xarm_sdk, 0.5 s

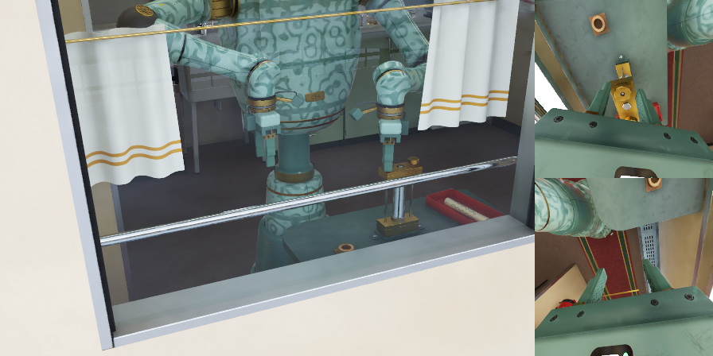R 289 -217 243, 0 1 -100, 100 -6 0, 64. L 395 67 208, -1 0 -100, -86 51 1, 44. Base. Camera 1544 -742 778, -84 36 -40, 40 91 -4
right.set_servo_cartesian([288.5, -216.8, 243.1, 179.8, -0.5, 86.3])
right.set_gripper_position(493)
left.set_servo_cartesian([395.3, 67.5, 207.6, 179.6, -0.4, -120.5])
left.set_gripper_position(338)
base.move(0.0, 0.0, 0.0)

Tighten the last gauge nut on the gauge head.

right.set_servo_cartesian([288.9, -216.9, 243.0, 179.9, -0.5, 86.3])
left.set_servo_cartesian([392.4, 71.8, 229.7, 179.7, -0.3, -120.6])
base.move(0.1, 0.1, 0.0)
